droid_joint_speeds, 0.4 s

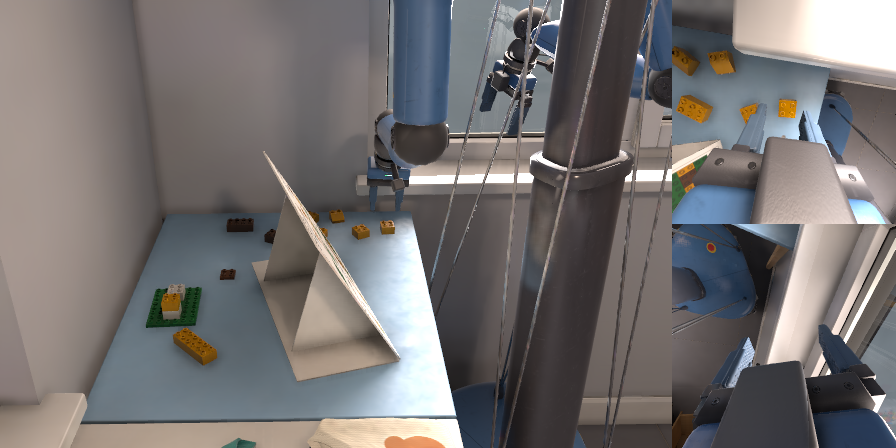R joints -13 -36 143 0 -93 -73, 261 -173 1008, 24 6 -97, 97 -7 23, 94. L joints -28 -15 95 -1 -64 -6, 356 75 816, 25 -12 -96, -54 -84 -4, 48. Torso joints 819. Base. Camera -887 974 1570, 75 -46 -47, -53 -85 -1

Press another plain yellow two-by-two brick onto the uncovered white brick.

[0.00, 0.00, 0.00, 0.00, 0.00, 0.00, 0.00, -0.03, -0.02, 0.00, 0.01, 0.06, 0.25, 0.49, 0.000, 0.000, 0.000, 0.000]
